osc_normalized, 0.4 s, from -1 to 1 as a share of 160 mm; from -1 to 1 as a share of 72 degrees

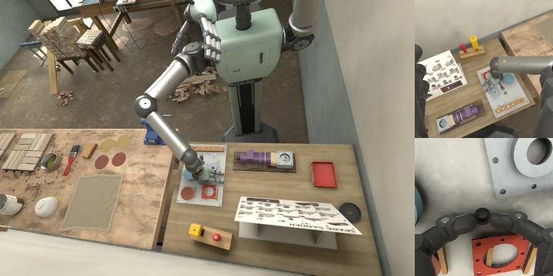R 535 -310 6, 0 3 -100, 5 100 3, 11, tips 0 -16 129, 23 94 137, 0 13 131, -23 93 137. L 388 -188 707, 69 -38 -61, -58 -80 -15, 126, tips 0 76 145, 23 -74 147, 0 -74 147, -23 -74 147. Base. Camera 901 -93 1087, -50 -15 -85, 5 98 -21

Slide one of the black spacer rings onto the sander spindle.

[0.033, 0.139, 0.235, 0.000, 0.000, 0.000, 1.00, 0.000, 0.015, -0.008, 0.000, -0.013, 0.005, 0.000, -0.013, -0.008, 0.000, -0.030, 0.018, 0.000, -0.001, 0.000, 0.000, 0.000, 0.000, -1.00, 0.000, 0.000, 0.000, 0.000, 0.000, 0.000, 0.000, 0.000, 0.000, 0.000, 0.000, 0.000, 0.000, 0.000, 0.000]
